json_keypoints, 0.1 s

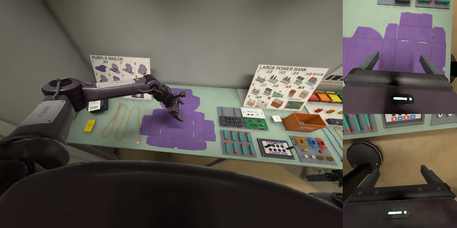R 192 -589 216, 0 0 -100, 0 -100 0, 110. L 510 -22 127, 9 -55 -83, -100 -4 -8, 110. Base. Head 6 58. Camera 123 4 723, 52 5 -85, 10 -100 0
{"right": {"points": [192.4, -589.6, 335.9, 192.2, -524.3, 216.0, 192.2, -654.3, 215.8]}, "left": {"points": [499.4, 43.6, 226.5, 445.2, -24.6, 121.5, 574.6, -20.0, 132.1]}, "base": [0.0, 0.0, 0.000], "head": [0.099, 1.021]}

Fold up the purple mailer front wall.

{"right": {"points": [192.0, -589.6, 335.6, 191.9, -524.4, 215.7, 191.9, -654.4, 215.5]}, "left": {"points": [500.8, 60.8, 227.7, 438.8, -4.3, 125.0, 568.7, -2.1, 127.4]}, "base": [0.0, 0.1, 0.000], "head": [0.097, 1.020]}
